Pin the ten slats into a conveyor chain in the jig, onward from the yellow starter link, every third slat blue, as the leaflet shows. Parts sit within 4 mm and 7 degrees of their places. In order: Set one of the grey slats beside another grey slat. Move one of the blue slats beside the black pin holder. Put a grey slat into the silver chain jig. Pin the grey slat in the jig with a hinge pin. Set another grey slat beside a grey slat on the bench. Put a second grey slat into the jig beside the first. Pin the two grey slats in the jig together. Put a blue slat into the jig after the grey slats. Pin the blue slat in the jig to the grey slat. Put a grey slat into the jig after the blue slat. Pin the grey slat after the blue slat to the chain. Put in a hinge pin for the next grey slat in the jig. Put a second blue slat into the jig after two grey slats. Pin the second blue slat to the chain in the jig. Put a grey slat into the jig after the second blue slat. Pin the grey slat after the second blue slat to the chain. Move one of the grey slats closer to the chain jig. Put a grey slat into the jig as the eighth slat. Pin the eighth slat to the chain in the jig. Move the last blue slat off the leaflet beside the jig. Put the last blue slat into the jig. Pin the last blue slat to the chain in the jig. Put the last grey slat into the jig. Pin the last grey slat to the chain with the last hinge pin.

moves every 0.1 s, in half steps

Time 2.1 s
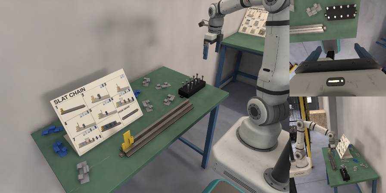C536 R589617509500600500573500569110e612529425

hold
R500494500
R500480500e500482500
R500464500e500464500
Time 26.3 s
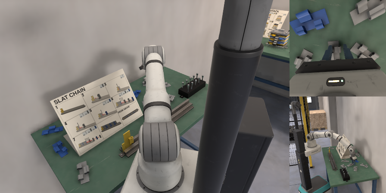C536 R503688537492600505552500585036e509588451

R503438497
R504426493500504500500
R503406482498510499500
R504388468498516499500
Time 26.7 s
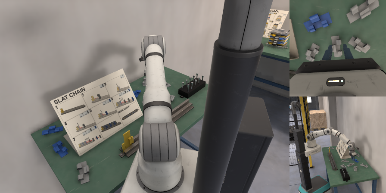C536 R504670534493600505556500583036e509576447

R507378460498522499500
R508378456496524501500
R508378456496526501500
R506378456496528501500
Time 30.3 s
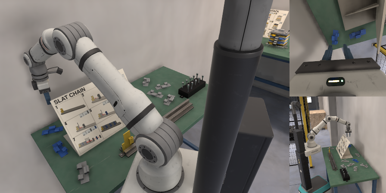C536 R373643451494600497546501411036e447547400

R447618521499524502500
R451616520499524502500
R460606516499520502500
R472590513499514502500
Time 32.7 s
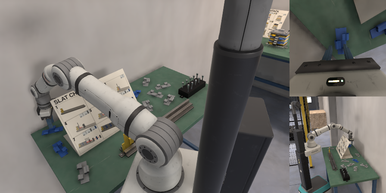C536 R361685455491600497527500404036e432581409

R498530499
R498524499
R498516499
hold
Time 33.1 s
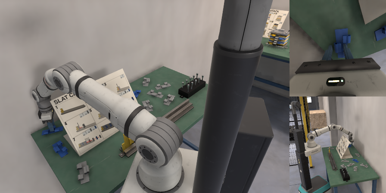C536 R360690454491600497527500404036e431584410

hold
R500500500500502500464
hold
R500500500500500500500
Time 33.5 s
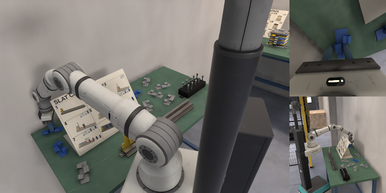C536 R360691454491600497526500403035e431585410

hold
hold
hold
hold
hold
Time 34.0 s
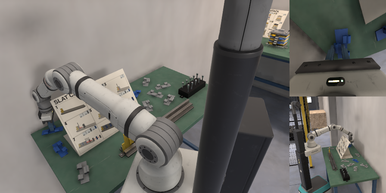C536 R360691454491600498526500404022e431585410

R502478499
R502456501
R501434502501496502500
R504420507505490503500
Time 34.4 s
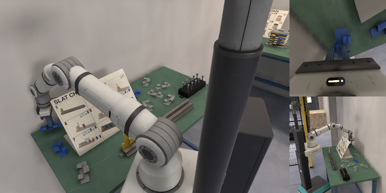C536 R360681455490599498528501404022e432579409

R510398517509478506500
R515382527512468508500
R520374534514462508500
R521376537516458509500
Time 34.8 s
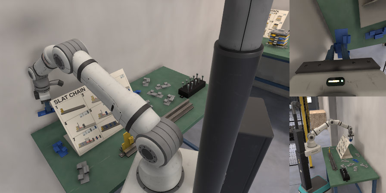C536 R363659460485599504547511412022e439562407

R521376537519456507500
R525376538521456506500
R537380539524458504500
R553390541522458502500
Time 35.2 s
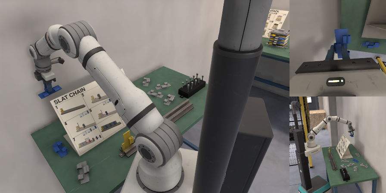C536 R370631469476596514573527438022e450547404

R571402542521458499500
R588416542520458495500
R603430542519460491500
R611442540518460488500
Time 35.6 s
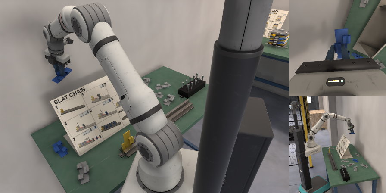C536 R390614478474595520589531467022e464535401

R616454538516460486500
R621462537517460484500
R623470535517460482500
R625476536515460481500
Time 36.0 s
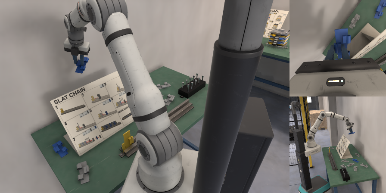C536 R412607485477594524597524495022e477527398

R627480534513460481500
R629484535512460480500
R630490533512460478500
R628492531512460478500
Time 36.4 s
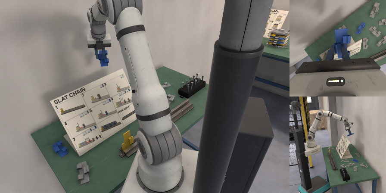C536 R442603494483595528595508529022e488522397

R628494531510460478500
R630498531510460478500
R630502531509460475500
R629502529507462475500
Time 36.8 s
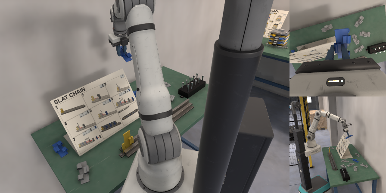C536 R467603500489595530584493553022e497521396

R630504527506462477500
R630508527506460477500
R631510527504460476500
R630514527502460476500
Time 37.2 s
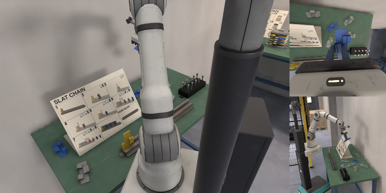C536 R498605506496595532560477577022e505521399

R628518524500462475500
R629522522500462477500
R627528520498462477500
R627534520496460476500
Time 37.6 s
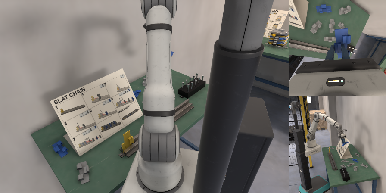C536 R521609511502595531535470589022e514524405

R623540519496460478500
R620548516493462479500
R617558511493462481500
R612568507490460483500
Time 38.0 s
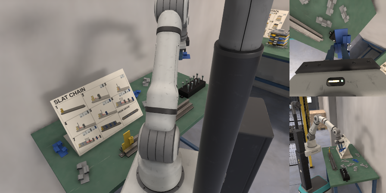C536 R550621514507596527500473596022e524531413

R603578503488460484500
R594590498487460486500
R581600491484458490500
R572608486484458491500
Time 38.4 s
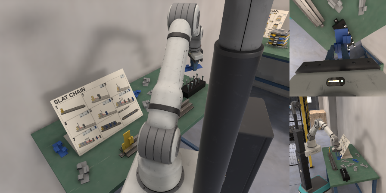C536 R569641514508598519468485594022e534542423

R564612484483460493500
R560614485485460496500
R558614485486462496500
R556612484488464497500
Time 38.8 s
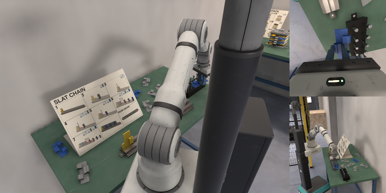C536 R582665511507599510442496582022e544557431

R545598487490470499500
R536582491492478500500
R522560494496488499500
R511542497498494499500
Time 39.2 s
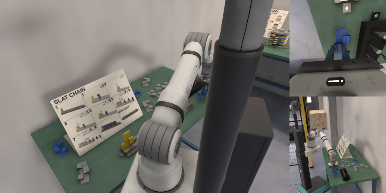C536 R589682509506600506432500573022e551571436

R504530499
R502530499
R502526501
R500522500
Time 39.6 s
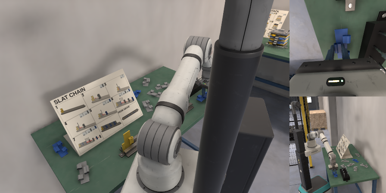C536 R590688509506600506431500572022e552576437

R498518499
R500514500
R500512500
R500508500
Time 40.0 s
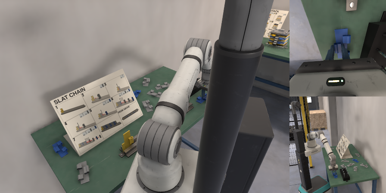C536 R590690509506600506431500572022e552578438

R500504500
hold
hold
R498500499500500500514
hold
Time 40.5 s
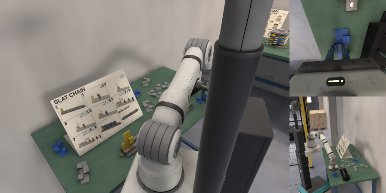C536 R589691509506600506431500572027e552578438

R500500500
hold
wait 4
R499500498
hold
